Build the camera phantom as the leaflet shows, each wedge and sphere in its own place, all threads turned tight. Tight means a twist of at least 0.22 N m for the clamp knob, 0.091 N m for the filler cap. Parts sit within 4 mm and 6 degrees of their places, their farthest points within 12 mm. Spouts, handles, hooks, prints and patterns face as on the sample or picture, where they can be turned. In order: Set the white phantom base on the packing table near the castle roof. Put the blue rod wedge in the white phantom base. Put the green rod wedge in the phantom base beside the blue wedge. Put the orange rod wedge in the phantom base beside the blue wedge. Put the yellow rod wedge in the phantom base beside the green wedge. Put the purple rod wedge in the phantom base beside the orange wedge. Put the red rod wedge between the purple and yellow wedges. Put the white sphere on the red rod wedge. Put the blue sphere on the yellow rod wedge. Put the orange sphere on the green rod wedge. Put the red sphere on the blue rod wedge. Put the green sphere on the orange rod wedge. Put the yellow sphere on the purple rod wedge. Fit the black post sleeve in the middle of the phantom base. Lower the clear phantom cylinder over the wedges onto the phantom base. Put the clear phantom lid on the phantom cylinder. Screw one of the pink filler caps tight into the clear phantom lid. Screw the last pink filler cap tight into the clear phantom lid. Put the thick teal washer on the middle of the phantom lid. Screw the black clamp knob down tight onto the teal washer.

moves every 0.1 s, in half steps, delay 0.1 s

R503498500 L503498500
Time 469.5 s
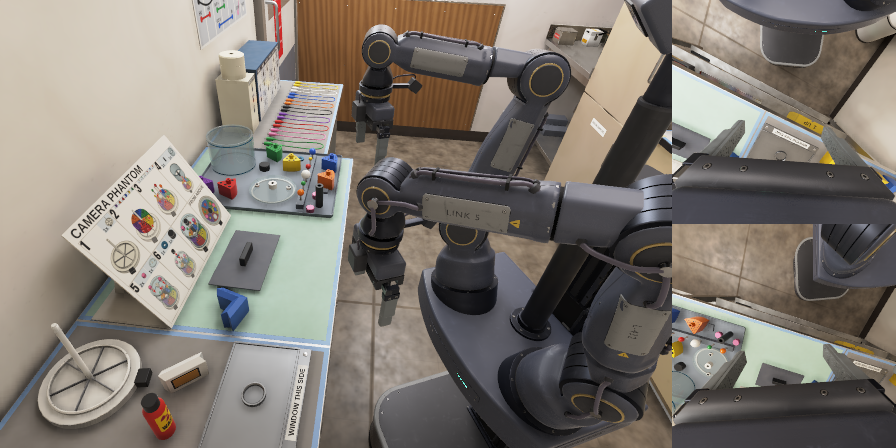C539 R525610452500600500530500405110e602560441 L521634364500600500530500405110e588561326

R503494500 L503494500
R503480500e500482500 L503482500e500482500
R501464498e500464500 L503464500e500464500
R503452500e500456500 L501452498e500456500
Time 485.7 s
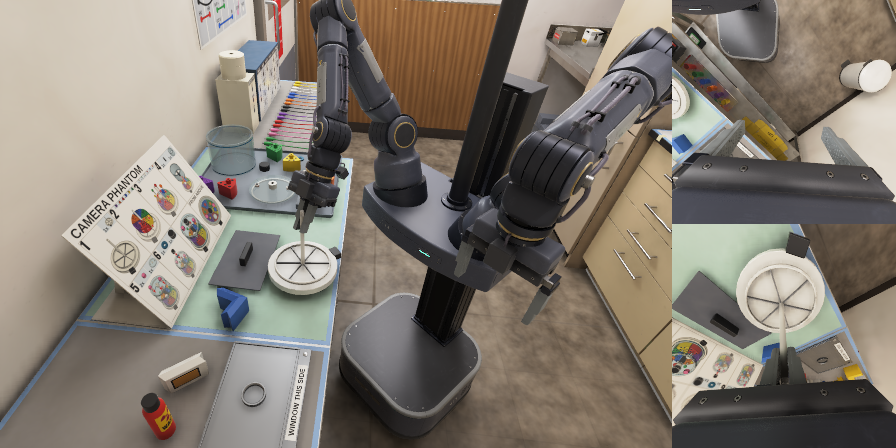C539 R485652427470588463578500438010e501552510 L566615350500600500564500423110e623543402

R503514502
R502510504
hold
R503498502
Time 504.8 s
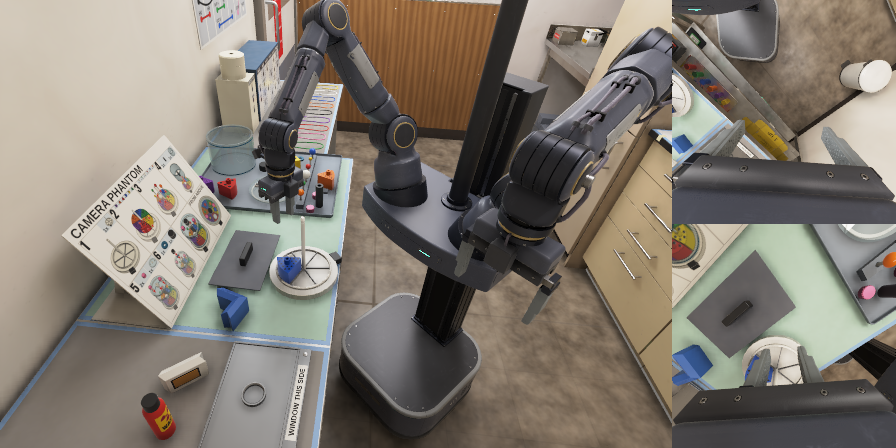C539 R471659457500600499572500570038e502552514 L566615350500600500564500423110e623543402

R480500628501554498500
R480500625503554500500
R478500627502554501500
R479500630500556500500
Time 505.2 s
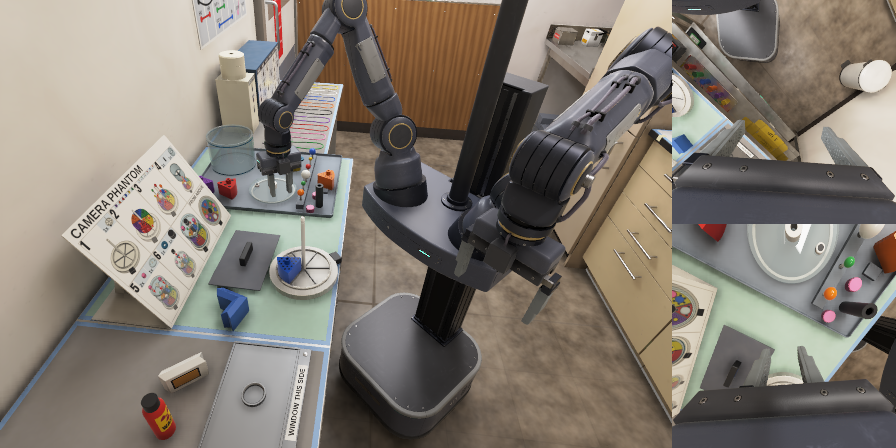C539 R467660482500600500592500540038e510549522 L566615350500600500564500423110e623543402

R481500627500554500500
R479500630502554501500
R478500627502554501500
R478500627501554498500
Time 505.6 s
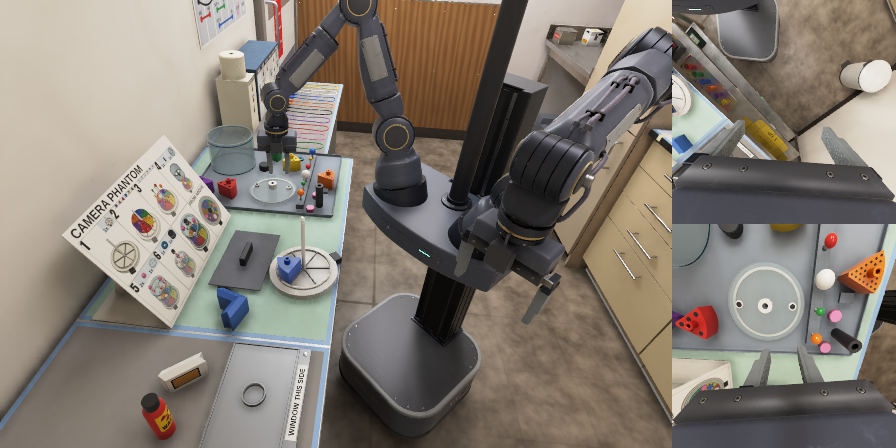C539 R463660510500600499600500498038e517547527 L566615350500600500564500423110e623543402

R478498627501554498500
R480500625502554501500
R479500630502556501500
R480500628500554500500
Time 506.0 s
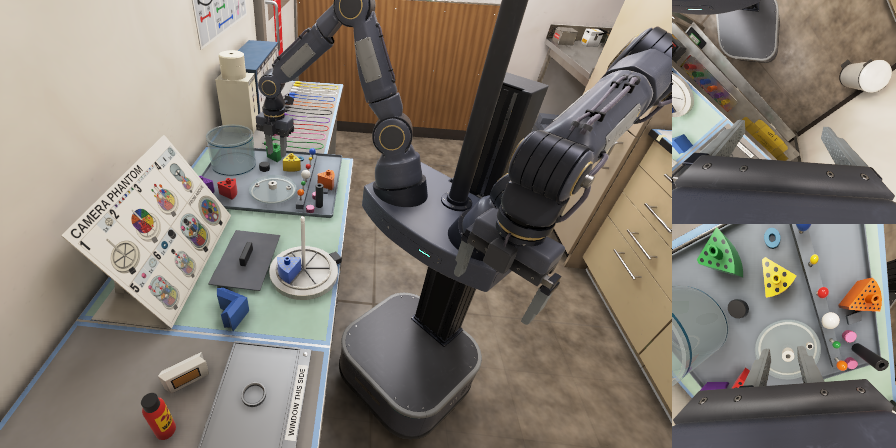C539 R458660538500600500591500457038e515548529 L566615350500600500564500423110e623543402

R481500624500552500500
R481500614502548501500
R482500602502544501500e470530530
R488500581502534501500
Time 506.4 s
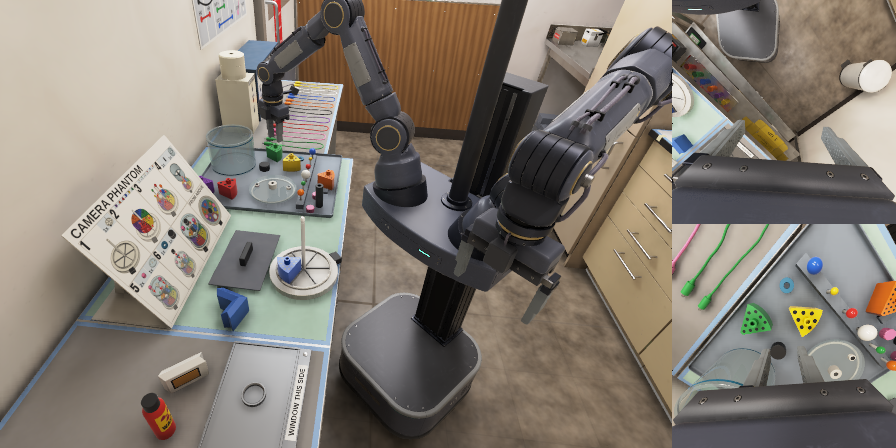C539 R454660565500600500567500426038e507554534 L566615350500600500564500423110e623543402

R493504555502526501500
R497518530500520500500
R499530514500516500500
R502530504502510501500
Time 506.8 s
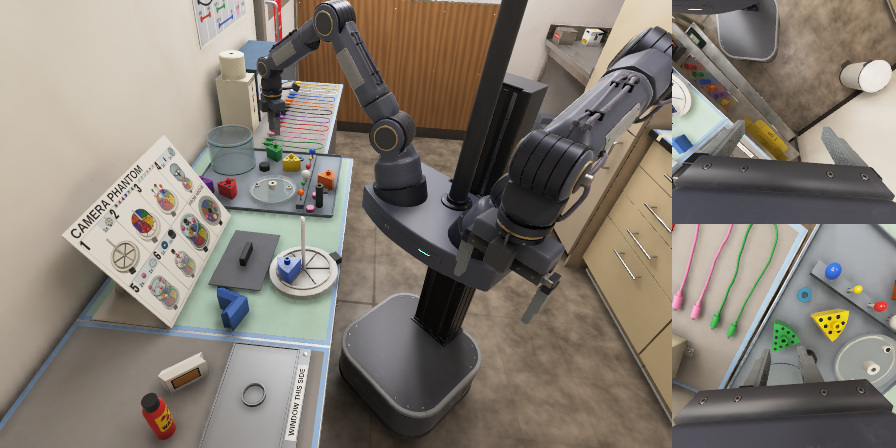C539 R452662578500600500549500413038e502559539 L566615350500600500564500423110e623543402

R503522500
R503512500500500500500
hold
R501500498
